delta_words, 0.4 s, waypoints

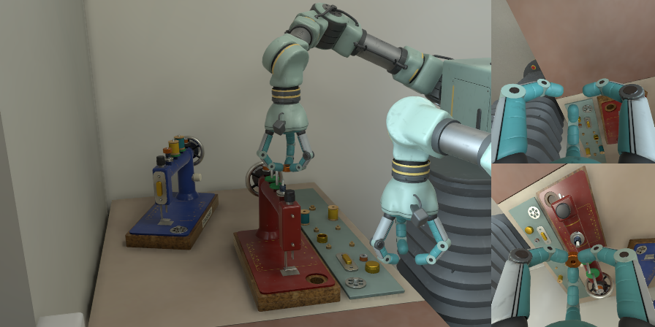R 78 351 1119, 0 100 0, -73 0 69, 18, tips 0 -17 132, 14 8 132, -15 9 132. L 259 433 844, 0 100 0, -91 0 -40, 33, tips 0 24 133, 21 -12 132, -21 -12 132. Base. Camera 600, -1 29 96, 100 3 0

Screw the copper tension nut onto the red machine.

R left 11 down 9 near 8 ccw 2 close 15t500504497i492497495m508496495 L away 1 tipaway 0 open 1t500500500i500500500m500500500 B500500500
